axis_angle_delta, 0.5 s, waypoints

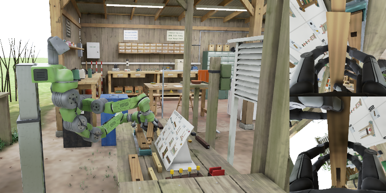R 674 -49 921, 78 -62 10, 37 33 -87, 41, tips 19 -27 145, 18 29 146, -18 29 146, -18 -27 146. L 626 -134 869, 39 34 -86, -82 56 -15, 32, tips 19 23 145, 18 -25 146, -18 -25 146, -18 23 145. Base. Camera 1 -1515 1364, 38 91 -18, 92 -38 1

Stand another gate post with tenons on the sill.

right position: -0.6 0.4 -0.1; gripper: 5.6; thumb: 0.0 -0.8 0.0; index: 0.0 0.8 0.0; middle: 0.0 0.8 0.0; ring: 0.0 -0.9 0.0
left position: 0.0 0.0 0.1; rotation: 0.63 -0.73 0.27 0.2; gripper: 1.8; thumb: 0.0 -4.5 -2.9; index: 0.0 6.0 -4.9; middle: 0.0 6.0 -4.8; ring: 0.0 -5.7 -4.7
base: 0.0 0.0 0.0
